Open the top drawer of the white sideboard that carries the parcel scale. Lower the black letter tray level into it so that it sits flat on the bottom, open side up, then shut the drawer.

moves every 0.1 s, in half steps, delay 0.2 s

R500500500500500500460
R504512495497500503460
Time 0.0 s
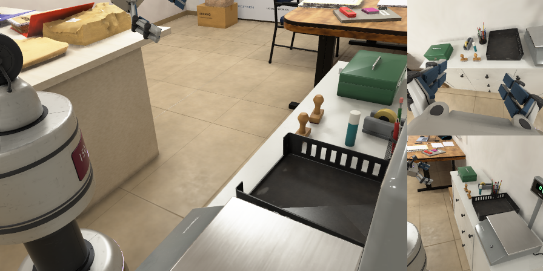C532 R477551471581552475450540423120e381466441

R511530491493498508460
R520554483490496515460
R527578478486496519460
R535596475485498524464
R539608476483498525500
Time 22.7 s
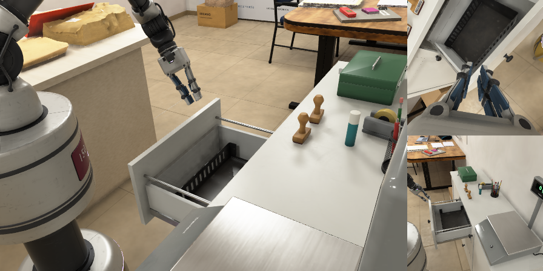C532 R482622508542584466412546506020e423503490

R494576529502492494500
R497568513
R497548503501498498500
R500524500
hold
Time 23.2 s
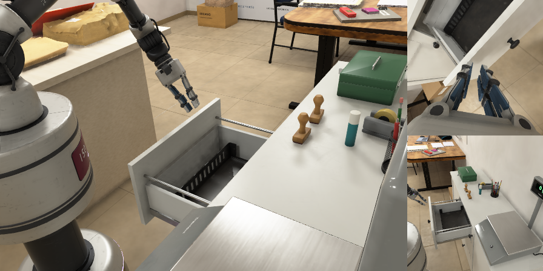C532 R480636517548582469414551500020e422514499

hold
hold
R519500484501500498500
R541502472503500497500
R569506451505500497500
R588512436508500497500
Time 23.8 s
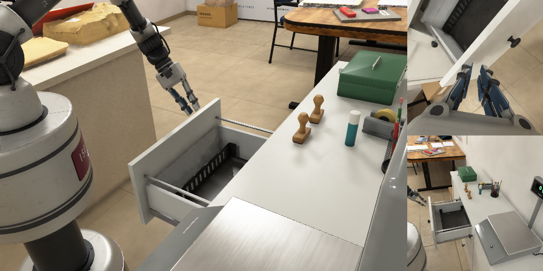C532 R481638517549582470414551500020e423516500

R601516426510500495500
R607516423510500495500
R608518424510500495500
R610516426510500495500
R610518426511500494500
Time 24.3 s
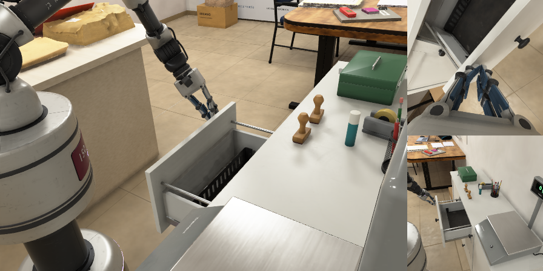C532 R500640504552582475416554503017e435518490

R610516426511500494500
R610518426511500494500
R607516426511500494500
R597516433510500495500
R580512445507500495500
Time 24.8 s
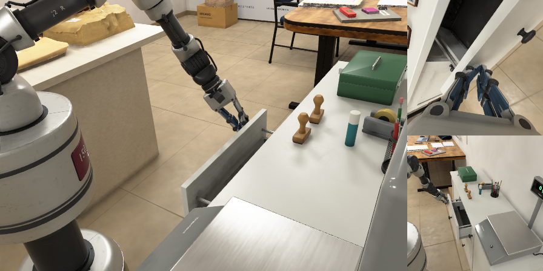C532 R525643487555582483418557508017e448524475

R558508460
R541504474503500497500
R529502482
R523502486
hold
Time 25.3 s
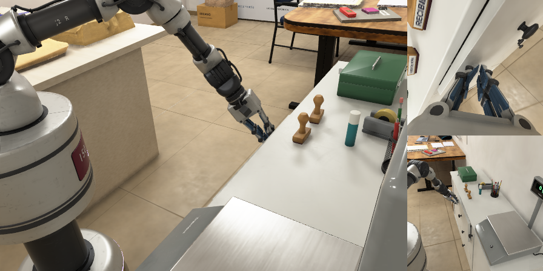C532 R542646475557581487420558511018e456531465

hold
R503502500
hold
hold
hold
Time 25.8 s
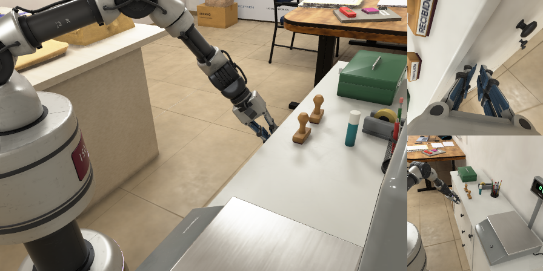C532 R545646473557581487420559511019e457533464

R489482506
R478462513500500500540
R463436521500500500540
R453424523500500500540
R452418525500500500540
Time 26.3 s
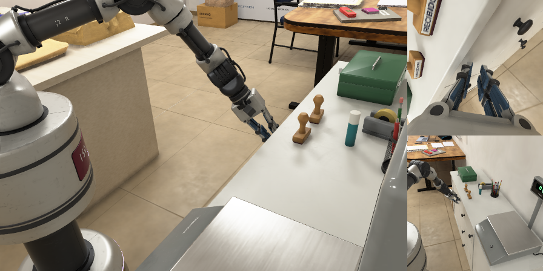C532 R543643474558581487420559511021e455529464

R453424523499500502537
R464442517
R475462510
R488480505
hold
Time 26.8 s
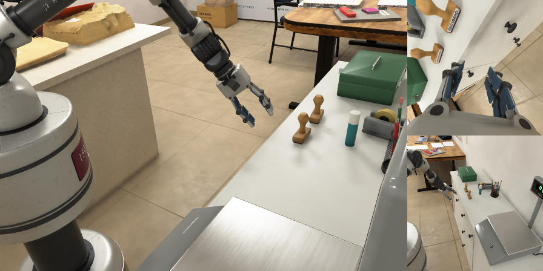C532 R533626480558581487420559511062e447512466

hold
hold
hold
hold
hold
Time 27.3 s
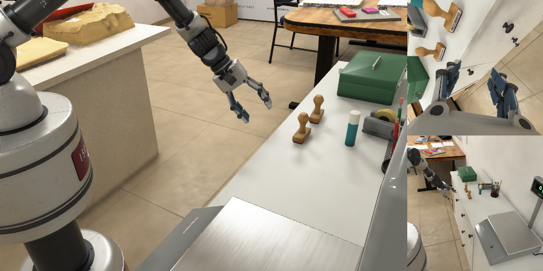C532 R532623480557581487420559511072e445510467

hold
hold
hold
hold
hold
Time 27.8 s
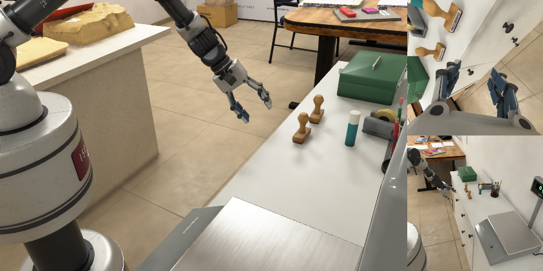C532 R532624480557581487420559511072e445510467

done
